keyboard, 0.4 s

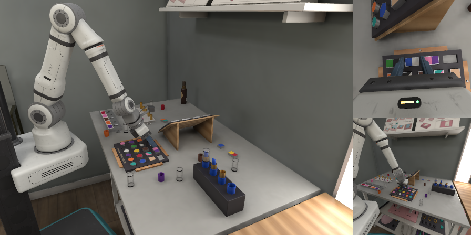R -109 543 954, 45 87 21, 43 0 -90, 43. Base. Camera 567, 0 40 92, 100 -1 0

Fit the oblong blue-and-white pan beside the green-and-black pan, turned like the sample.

> r6
